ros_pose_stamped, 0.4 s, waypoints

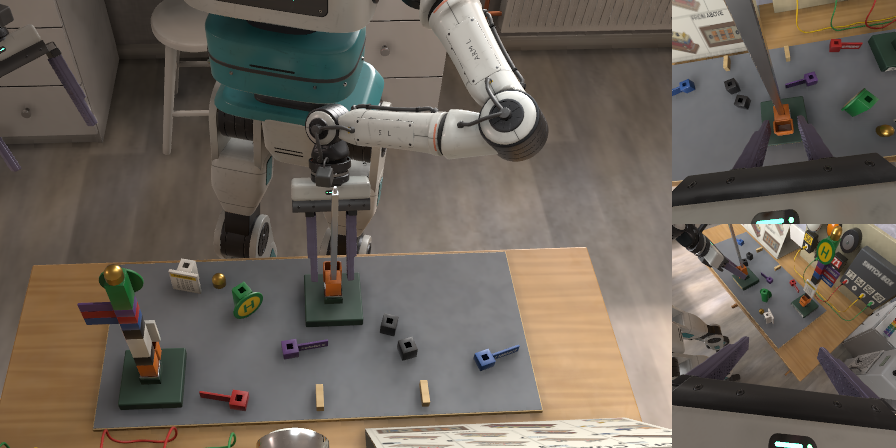R 406 -280 292, 29 49 -82, 86 -50 0, 128. L 395 174 72, 51 16 -84, 29 -96 0, 50. Base. Camera 1122 341 1148, -61 -14 -78, -23 97 1
right_pose: {position: {x: 0.4063, y: -0.2795, z: 0.2916}, orientation: {x: -0.827, y: -0.475, z: -0.261, w: 0.149}}
right_gripper: {position: 0.1280}
left_pose: {position: {x: 0.3952, y: 0.1740, z: 0.0717}, orientation: {x: -0.950, y: -0.140, z: -0.277, w: 0.042}}
left_gripper: {position: 0.0503}
base: {forward: 0.0000, left: 0.0000, turn_left: 0.000}

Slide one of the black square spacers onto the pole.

left_pose: {position: {x: 0.3777, y: 0.1698, z: 0.0847}, orientation: {x: -0.950, y: -0.139, z: -0.277, w: 0.042}}
base: {forward: 0.0001, left: 0.0000, turn_left: 0.000}
